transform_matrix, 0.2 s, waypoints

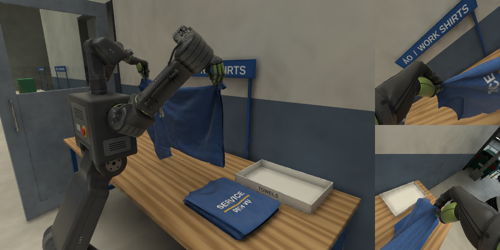R 406 -277 542, 20 0 -98, 41 -91 9, 1, tips 12 42 123, 20 57 126, 5 59 126, -13 50 121, -28 52 109. L 406 295 542, 28 -1 -96, -96 -1 -28, 0, tips 15 -37 126, 21 -51 126, 5 -51 127, -12 -47 122, -28 -49 109. Base. Camera -290 -934 619, 61 75 -26, 77 -64 -3
right matrix: 0.887 0.415 0.201 0.406 0.424 -0.905 -0.005 -0.277 0.180 0.090 -0.980 0.542; gripper: 0.001; thumb: 0.012 0.042 0.123; index: 0.020 0.057 0.126; middle: 0.005 0.059 0.126; ring: -0.013 0.050 0.121; little: -0.028 0.052 0.109
left matrix: 0.004 -0.961 0.277 0.406 -1.000 -0.007 -0.011 0.295 0.013 -0.277 -0.961 0.542; gripper: 0.000; thumb: 0.015 -0.037 0.126; index: 0.021 -0.051 0.126; middle: 0.005 -0.051 0.127; ring: -0.012 -0.047 0.122; little: -0.028 -0.049 0.109
base: 0.000 0.000 0.000

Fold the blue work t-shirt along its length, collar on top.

right matrix: 0.921 0.344 0.182 0.406 0.350 -0.937 -0.003 -0.279 0.170 0.067 -0.983 0.542; gripper: 0.000; thumb: 0.019 0.075 0.105; index: 0.020 0.036 0.116; middle: 0.005 0.046 0.120
left matrix: 0.004 -0.964 0.267 0.405 -1.000 -0.007 -0.011 0.295 0.013 -0.267 -0.964 0.543; thumb: 0.020 -0.079 0.103; index: 0.019 -0.028 0.115; middle: 0.005 -0.037 0.120; little: -0.027 -0.050 0.109
